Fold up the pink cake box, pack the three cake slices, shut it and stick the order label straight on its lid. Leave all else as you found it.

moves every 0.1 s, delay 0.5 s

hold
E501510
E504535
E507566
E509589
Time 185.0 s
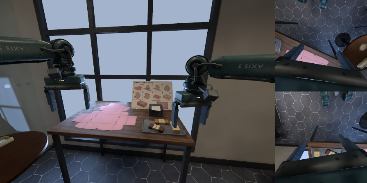C513 R550550328501600500401501484110e604501277 L435537333500600501401500485110e405497266 E491514

E509593
E507575
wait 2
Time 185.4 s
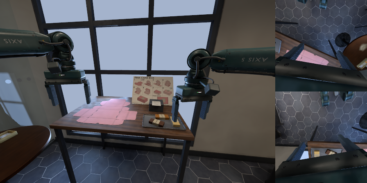C518 R550548327501600500401501485110e605499277 L436535334500600501401500486110e405495267 E492518

hold
hold
hold
hold
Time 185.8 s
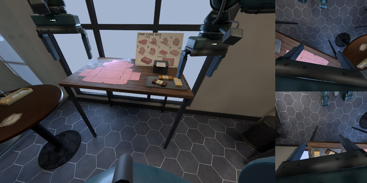C539 R554539328501600500401501489110e606491276 L440526339500600500401500489110e407487273 E494540

hold
R500499500 L500499500
R500493500e500493500 L500493500e500493500
R500484500e500484500 L500484500e500484500
R500478500e500479500 L500478500e500479500
R500475500e499477500 L500475500e501478500
R500476500e499478500 L500476500e501478500
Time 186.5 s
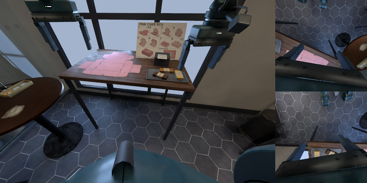C541 R554539329501600500401501489110e607490276 L440525340500600500401500490110e407486274 E494542

R500477500e500478500 L500478500e501479500
R500481500e500480500 L500481500e500480500
R500487500e501482501 L500487500e498482500
R500495500 L500495500e498490500
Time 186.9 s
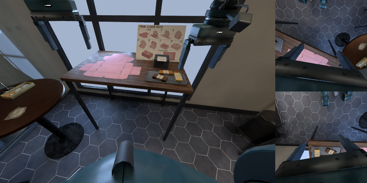C541 R554538329501600500401501489110e607490276 L440525340500600501401500490110e407486274 E494542

hold
L500500500
hold
hold
